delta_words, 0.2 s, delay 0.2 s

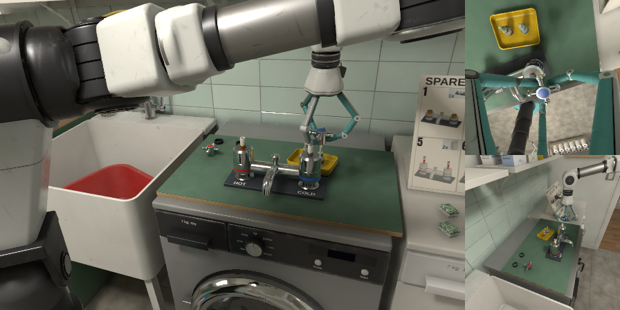R 189 393 728, 0 100 0, 32 0 -95, 20, tips 0 -14 166, 15 8 167, -15 8 167. Base. Camera 1383, -3 48 88, 100 6 0

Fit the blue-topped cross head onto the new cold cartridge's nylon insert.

R left 19 down 10 away 17 ccw 2 close 14t500504497i494496497m506496497 B500500500
